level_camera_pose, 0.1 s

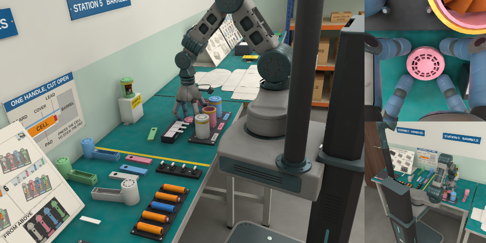R -10 575 1164, 0 100 0, -92 0 -40, 60, tips 0 -39 157, 40 0 157, 0 39 157, -40 0 157. Base. Camera 592, -4 45 89, 100 8 0
R498644541500600500408500460060t500500500i500500500m500500500r500500500 B500500500

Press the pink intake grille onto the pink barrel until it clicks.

R498644541500600500408500460049t500504500i495500500m500496500r504500500
